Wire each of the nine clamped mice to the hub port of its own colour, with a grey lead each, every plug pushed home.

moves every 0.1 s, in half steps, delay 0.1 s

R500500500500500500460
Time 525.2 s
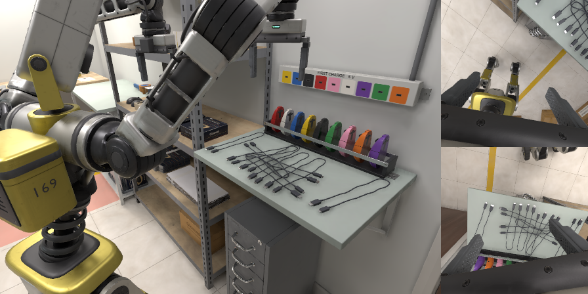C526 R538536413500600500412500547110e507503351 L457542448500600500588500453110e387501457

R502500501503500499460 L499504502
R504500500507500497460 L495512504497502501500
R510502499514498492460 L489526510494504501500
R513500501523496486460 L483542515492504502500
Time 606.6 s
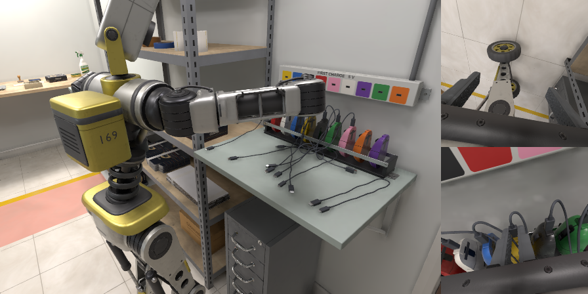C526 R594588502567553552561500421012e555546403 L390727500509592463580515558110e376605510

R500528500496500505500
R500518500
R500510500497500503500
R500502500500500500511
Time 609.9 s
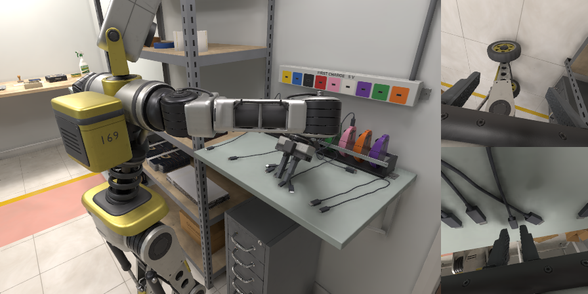C526 R550621428461586466565500424019e554550380 L390727500509592462580515558110e376605511

R500516500
hold
hold
R500500500500500500481
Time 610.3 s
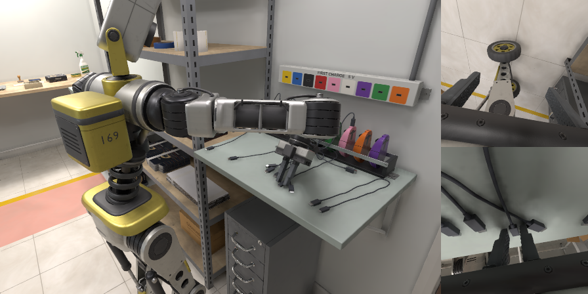C526 R550623428461586467565500424019e554551381 L390727500509592463580515558110e376605511

hold
hold
hold
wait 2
R509476503
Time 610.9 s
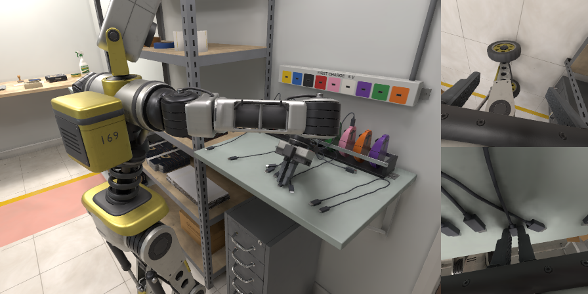C526 R550623428461586466565500424012e554551381 L390727500509592463580515558110e376605511

R523450508501500496500
R547434517512502485500
R574430525520502473500
R597434531532500458500
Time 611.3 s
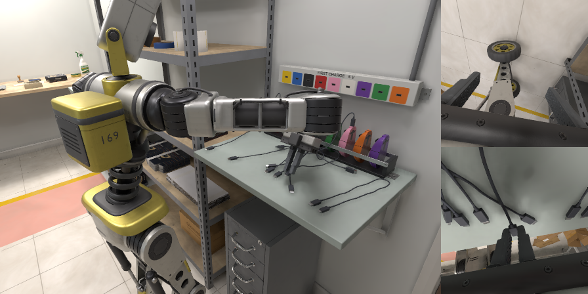C526 R560610431470592474564500423012e554547378 L390727500509592463580515558110e376605511

R609440533541500447500
R615442535545502440500
R616442538548502439500e484490451
R618440539548502439500
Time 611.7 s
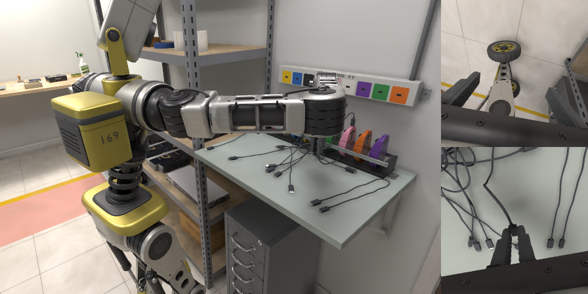C526 R588595440517598511563498422012e551544369 L390727500509592463580515558110e376605510

R618440539548500439500
R618444539550500439500
R617450540549500441500
R613464545541500451500
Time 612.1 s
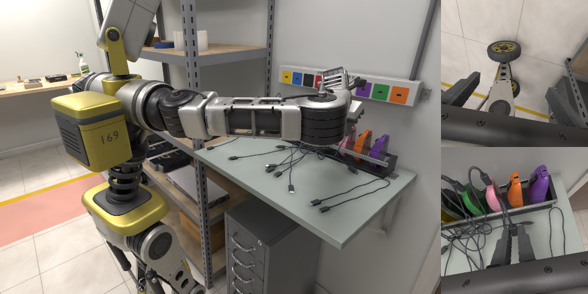C526 R611584448552576540562499421012e549546362 L390727500509592463580515558110e376605510

R603484550533500463500
R577506545519500477500
R548518532e515500542
R522514516e509498527
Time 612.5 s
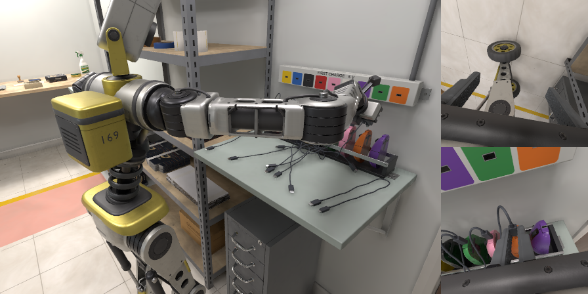C526 R628584457564558550562500421012e552547370 L390727500509592463580515558110e376605510

R506508506e504498512
hold
hold
hold
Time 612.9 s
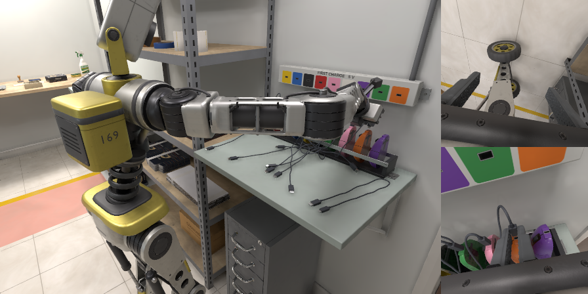C526 R629584458564558550562500421012e552546371 L390727500509592463580515558110e376605510

hold
hold
hold
hold
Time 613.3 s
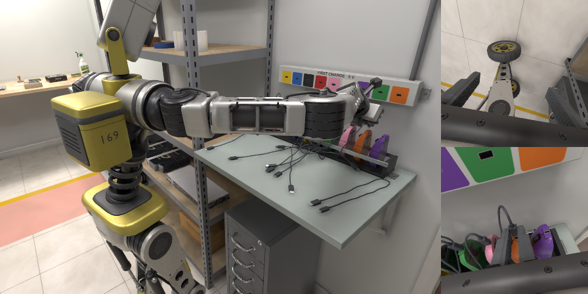C526 R629584458564558550562500421012e552546371 L390727500509592462580515558110e376605510

hold
hold
R498504499503500499500
R496510501
